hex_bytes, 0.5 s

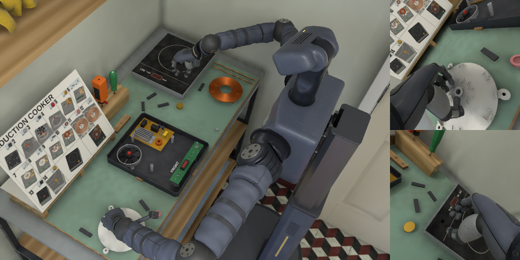R 49 1291 1303, 0 100 0, -93 0 37, 24, tips 15 27 125, 24 66 125, 6 67 125, -10 40 66, -21 39 60. L -145 1401 639, 0 100 0, 51 -1 -86, 17, tips 17 -25 107, 17 -69 108, 6 -44 74, -10 -40 66, -22 -39 59. Base. Camera 2253, 7 79 61, 100 -8 0

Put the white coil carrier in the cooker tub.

800800800800800800BFE8008008008008008008008008008008008008008008008137FC88381780281BD2B800800800800800800800800800800800800800800800800800800
